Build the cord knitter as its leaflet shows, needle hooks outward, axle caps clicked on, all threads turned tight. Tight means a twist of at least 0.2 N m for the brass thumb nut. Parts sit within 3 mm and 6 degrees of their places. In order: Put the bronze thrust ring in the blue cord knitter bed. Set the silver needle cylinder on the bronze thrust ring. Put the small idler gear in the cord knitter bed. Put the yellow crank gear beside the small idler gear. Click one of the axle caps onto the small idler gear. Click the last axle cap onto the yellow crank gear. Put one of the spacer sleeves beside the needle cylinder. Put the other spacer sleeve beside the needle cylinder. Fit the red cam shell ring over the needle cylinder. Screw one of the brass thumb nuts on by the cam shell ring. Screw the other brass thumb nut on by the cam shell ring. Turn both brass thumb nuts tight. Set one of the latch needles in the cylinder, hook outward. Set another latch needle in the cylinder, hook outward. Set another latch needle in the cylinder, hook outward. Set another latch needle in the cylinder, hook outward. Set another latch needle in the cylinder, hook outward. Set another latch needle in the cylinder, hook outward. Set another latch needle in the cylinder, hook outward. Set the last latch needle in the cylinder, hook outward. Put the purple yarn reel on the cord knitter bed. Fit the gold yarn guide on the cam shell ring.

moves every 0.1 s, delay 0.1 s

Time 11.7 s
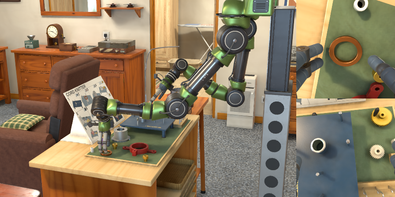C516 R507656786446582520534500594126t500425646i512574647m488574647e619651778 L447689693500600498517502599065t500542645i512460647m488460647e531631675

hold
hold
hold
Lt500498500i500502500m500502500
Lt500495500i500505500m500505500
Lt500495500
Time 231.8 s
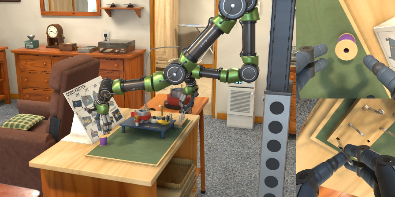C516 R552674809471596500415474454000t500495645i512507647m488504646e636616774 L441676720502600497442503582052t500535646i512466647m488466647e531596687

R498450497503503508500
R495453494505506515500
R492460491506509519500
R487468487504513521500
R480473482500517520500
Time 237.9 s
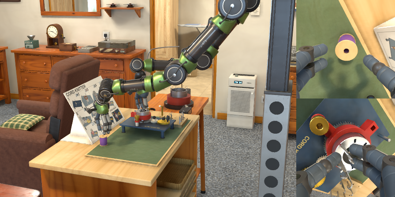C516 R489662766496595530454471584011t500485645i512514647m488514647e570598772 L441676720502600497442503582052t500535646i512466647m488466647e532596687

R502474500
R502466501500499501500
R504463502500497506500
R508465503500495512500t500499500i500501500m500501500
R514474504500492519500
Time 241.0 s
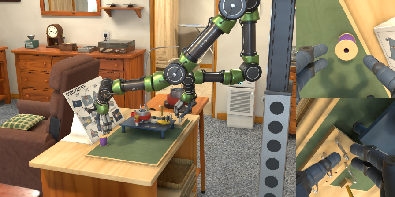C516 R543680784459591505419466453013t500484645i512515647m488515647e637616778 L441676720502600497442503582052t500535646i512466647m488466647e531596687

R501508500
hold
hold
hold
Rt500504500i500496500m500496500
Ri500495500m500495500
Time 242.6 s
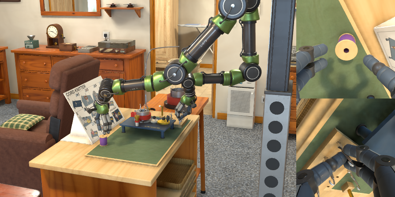C516 R543682784459591505419466453000t500493645i512505647m488503646e637616778 L441676720502600497442503582052t500535646i512466647m488466647e531596687

hold
R501496500
R501491500
R501485500
R501479500
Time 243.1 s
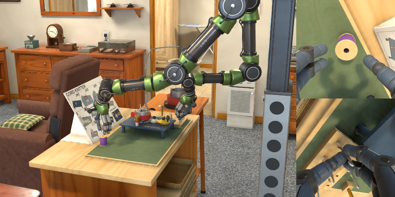C516 R543681784459591505419466453000t500493645i512505647m488502646e637616778 L441676720502600497442503582052t500535646i512466647m488466647e531596687

R501474500
R501468500500500501500
R500460499500502503500
R499452499500504507500
R496452497500508512500
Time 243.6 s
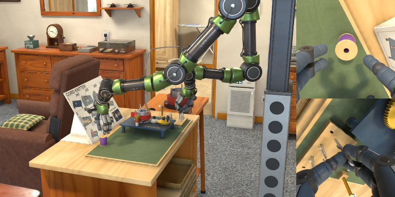C516 R542668783457590506419464454000t500493645i512505647m488502646e638616778 L441676720502600497442503582052t500535646i512466647m488466647e531596687

R492456497499512517500
R487464495498519521500
R482469494495525523500
R475475491491532523500
R468478489487540522500
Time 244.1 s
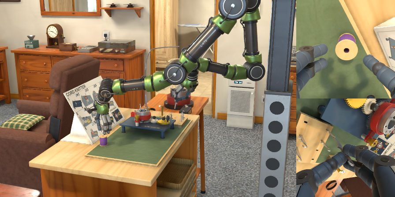C516 R537654782440578515421445472000t500494645i512505647m488502646e642615779 L441675720502600497442503582052t500535646i512466647m488466647e531596687

R459481487481548519500
R452481486475555516500
R446480485470560511500
R444480484468562506500
R443479485468563499500
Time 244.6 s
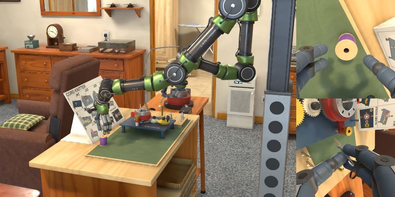C516 R518646777443572538445431547000t500494645i512505647m488502646e622617776 L441675720502600497442503582052t500535646i512466647m488466647e531596687

R443479485470563493500
R444478486473563487500
R445479487477562482500
R450484488483557476500
R455490490489552471500
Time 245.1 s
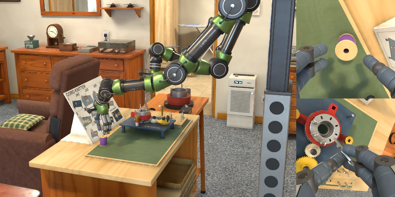C516 R498640773485590540492458590000t500494645i512505647m488502646e592610774 L441676720502600497442503582052t500535646i512466647m488466647e532596687

R462505491493545473500
R469523493496539479500
R479536495498529488500
R489539497
R497531499500508499500
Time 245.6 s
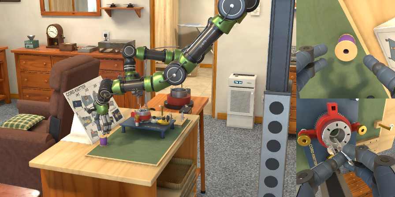C516 R485645769532591528531463587000t500494645i512505647m488502646e561590774 L441676720502600497442503582052t500535646i512466647m488466647e532596687

hold
hold
hold
hold
hold
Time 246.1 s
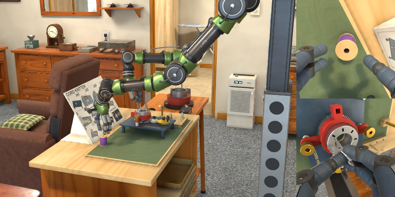C516 R485652769533591526535462586000t500494645i512505647m488502646e559588774 L441676720502600497442503582052t500535646i512466647m488466647e532596687

R502500501
R502503501
R502507501
R502509501
R502508501
R501507501i500494497
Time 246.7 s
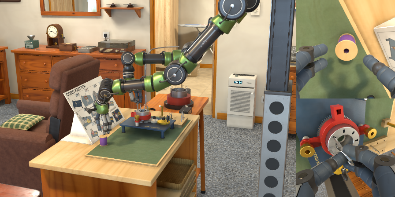C516 R485654769533591526535462586000t500494645i512505647m488502646e559588774 L441676720502600497442503582052t500535646i512466647m488466647e532596687

R502506501
hold
hold
R502500500
hold
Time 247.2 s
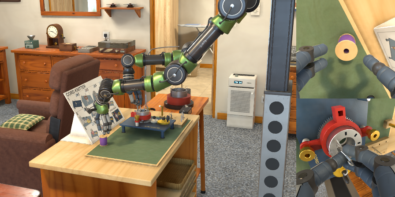C516 R485656769533591526535462586000t500494645i512504647m488502646e559587774 L441676720502600497442503582052t500535646i512466647m488466647e532596687

hold
R501504500500496500500
R502508500500493500500
R502512500500490500500
R502513500500489500500
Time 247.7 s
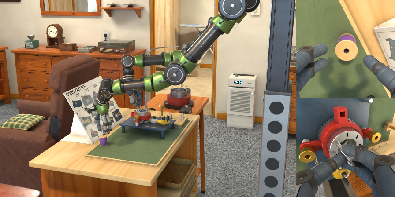C516 R485658769532591528531462587000t500494645i512504647m488502646e558587774 L441676720502600497442503582052t500535646i512466647m488466647e532596687

R502511501500491500500
R502508500
hold
R503502499500498500500t500503499i500496498m500498499
Rt500501500i500499500m500499500
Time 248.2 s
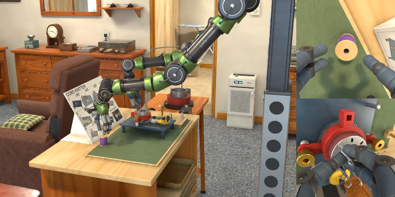C516 R485661769529590531523462590000t500494645i512505647m488503646e557586773 L441676720502600497442503582052t500535646i512466647m488466647e532596687

Rt500499500i500501500m500501500
Rt500498500i500502500m500502500
Rt500496500i500503500m500504500
Rt500495500i500504500m500505500
Rt500493500i500508499m500509500
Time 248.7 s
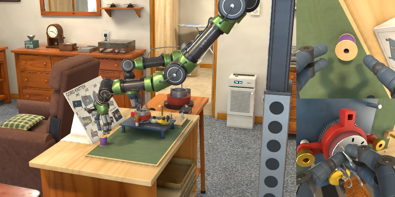C516 R485662769529590531522462590000t500491645i512508647m488505646e557586773 L441676720502600497442503582052t500535646i512466647m488466647e532596687

Rt500495500i500506499
hold
Ri500501500
hold
Rm500501500
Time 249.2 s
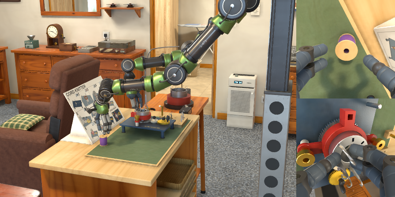C516 R485662769529590531522462590012t500485645i512514646m488513646e557586773 L441676720502600497442503582052t500535646i512466647m488466647e532596687

hold
hold
hold
hold
R502498501
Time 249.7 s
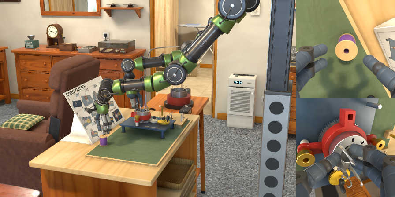C516 R485662769529590531522462590012t500485645i512514646m488514646e557586773 L441676720502600497442503582052t500535646i512466647m488466647e532596687

hold
hold
hold
R502493501
R502485500
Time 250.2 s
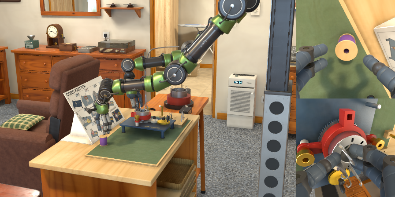C516 R485662769529590531522462590012t500485645i512514646m488514646e557586773 L441676720502600497442503582052t500535646i512466647m488466647e532596687

R502474500
R504466501500498501500t500499500i500501500m500501500
R513466506500486506500
R523471512500472511500
R536483519502456517500
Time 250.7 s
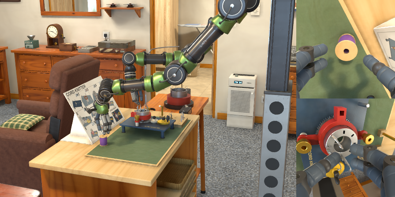C516 R486652770525591533517463591014t500484645i512515646m488515646e560589773 L441676720502600497442503582052t500535646i512466647m488466647e532596687

R546495524504445522500
R552505528509437524500
R556510530514432523500
R556512531519430517500
R556513532523429510500
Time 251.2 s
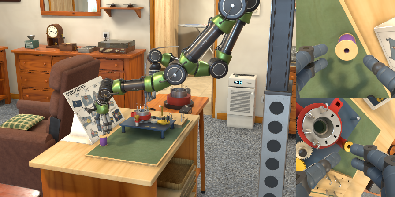C516 R504651780464585538456448574014t500484645i512515646m488515646e601613776 L441675720502600497442503582052t500535646i512466647m488466647e532596687

R555513532526430503500
R554514532527431496500
R550513529525435490500
R544513527521442484500
R535514522515452479500
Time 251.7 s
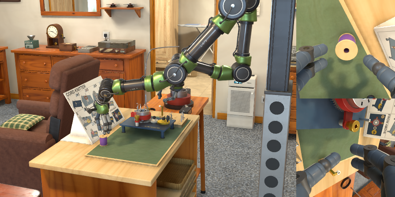C516 R522656792439577518421439495014t500484645i512515646m488515646e627617777 L441675720502600497442503582052t500535646i512466647m488466647e531596687

R527517517510462476500
R519523513505471476500
R514529510501478476500
R510533507499485479500
R506534504498491483500
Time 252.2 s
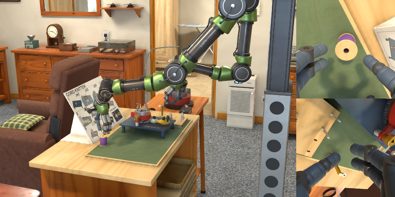C516 R530666797461592503416466457014t500484645i512515646m488515646e623617777 L441676720502600497442503582052t500535646i512466647m488466647e531596687

R504527502498495488500
hold
R502507500
hold
hold
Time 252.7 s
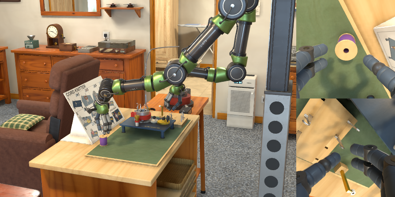C516 R532673798471596500415474454014t500484645i512515646m488515646e619616778 L441675720502600497442503582052t500535646i512466647m488466647e532596687

hold
hold
hold
R500500499
hold
R500500499
R500500500
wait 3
R501505500
R501511500
